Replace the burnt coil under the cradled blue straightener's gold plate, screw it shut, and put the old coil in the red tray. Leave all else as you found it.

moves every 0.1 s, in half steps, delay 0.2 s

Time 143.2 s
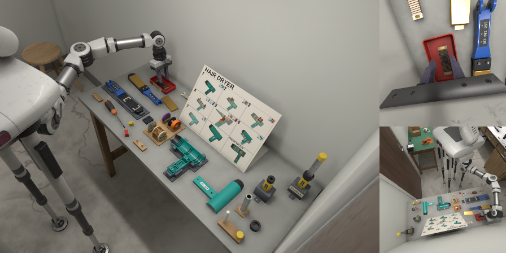C549 R483744546514598485428500431038e393689516

R601496433
R600498434
R591498440
R569500454
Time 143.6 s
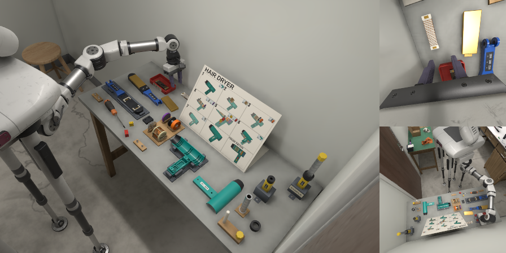C549 R502741533514598485428500431041e408688511

R545500469
R520500487499500498500
R506502495
R501502502
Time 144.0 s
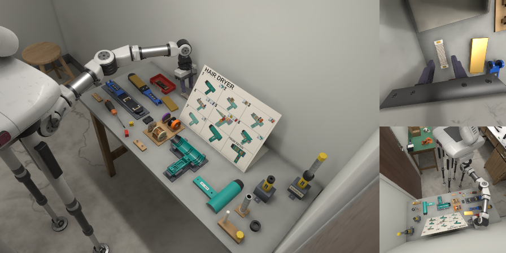C549 R515741525514598485428500431041e422689504

hold
hold
hold
R501518502
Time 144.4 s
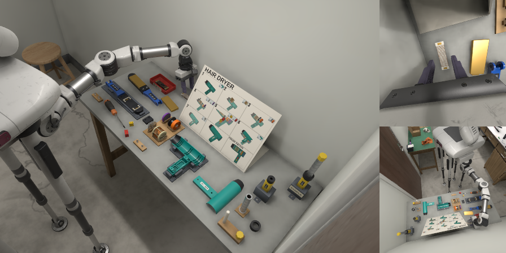C549 R515742525514598485427500431041e422690504

R503538503
R503556503500498500500
R503560503
R503548501
R501532502
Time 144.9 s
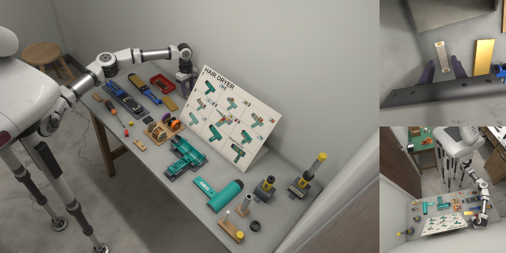C549 R516748525514598485428500431041e423693504

hold
R500504500
hold
R500500500500500500481
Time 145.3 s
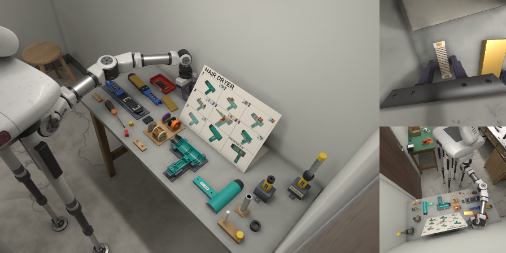C549 R516755526515598485428500431041e423696505

hold
hold
hold
hold
hold
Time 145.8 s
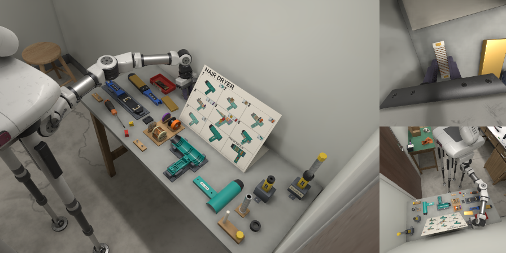C549 R516755526515598485428500431025e423696505

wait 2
R500488500500500500506
R500476500
R500468500
R497466499
R484458494e480468509
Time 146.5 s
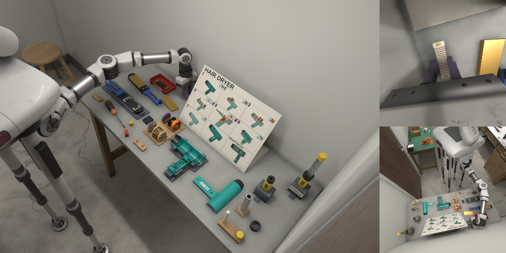C549 R516752526515598485428500431025e423695505

R463452490
R431462483
R404480475
R384492471
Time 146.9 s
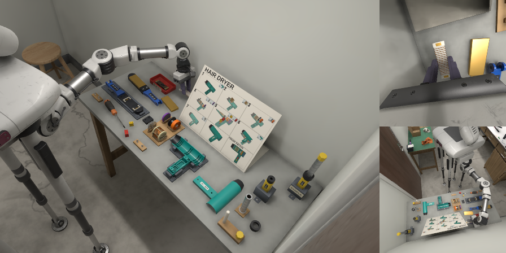C549 R512744524515598485428501430025e418690506

R376496468
R373500467
R373500467498500501500
R373500467
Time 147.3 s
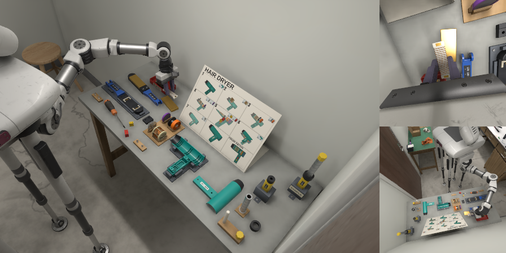C549 R489742518515598486428501430025e394684515

R373500467
R375502466
R381502468e382486480
R398510473e398490478
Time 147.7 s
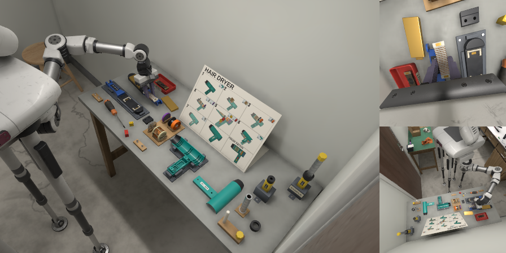C549 R464742511515598485428501430025e368681516

R420516479
R450520487
R475518494
R492514497
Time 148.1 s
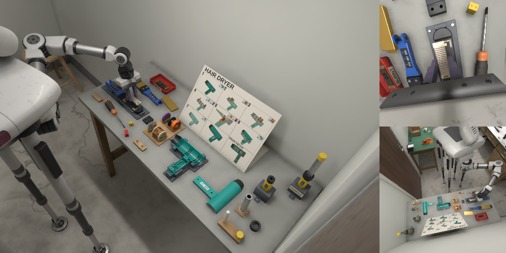C549 R445744505515598485428500430025e348679512

hold
R501502502
hold
hold
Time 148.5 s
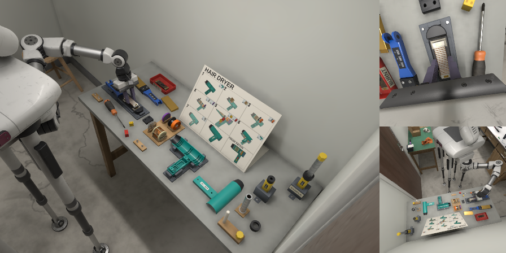C549 R443747505515598485428500430025e345680512

R500500500
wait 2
R502502499
R502506499
R502512499
R500514500
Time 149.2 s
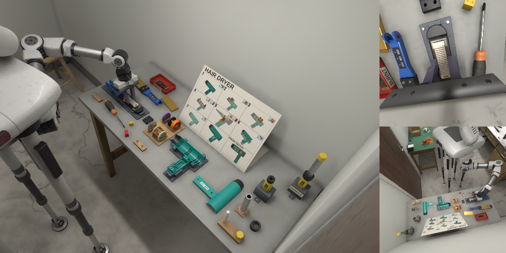C549 R444747505515598485428500430025e345680512

R500514500
R500512500
hold
hold
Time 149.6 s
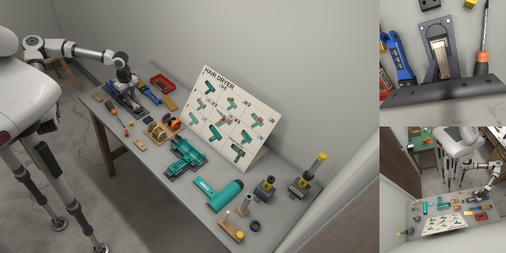C549 R444750505515598485428500430025e346681512

R500502500499500498516
hold
hold
hold
R502502499500500500500
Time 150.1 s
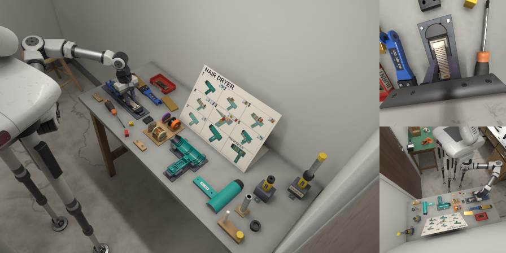C549 R444750505515598485428500430025e345682512

hold
R500498500
R500486500
R500474500
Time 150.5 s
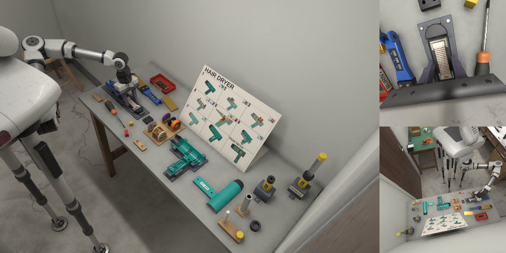C549 R444750505515598485428500430041e346682512

R504470500
R512474501500500500516
R535476504500504500500
R562476507500508500500
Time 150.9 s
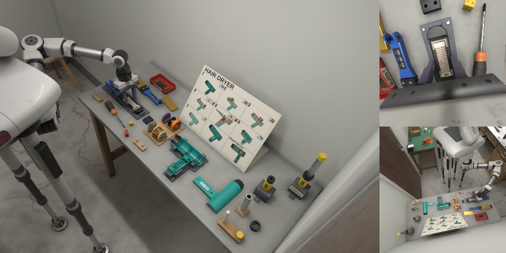C549 R444746505515598485428500430041e345680512

R593484511500510500500
R613492513500512500500
R622498513500512500500
R625498514500512500500
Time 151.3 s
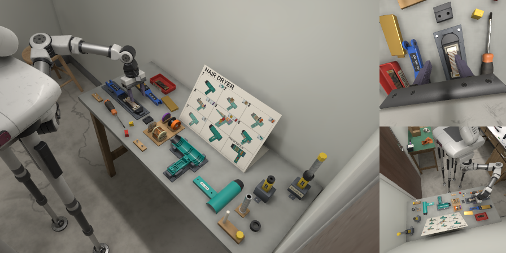C549 R455742507515598484425500433057e357679515

R620498514500512500500
R609498513499510498500
R583498509499508498500
R553500507
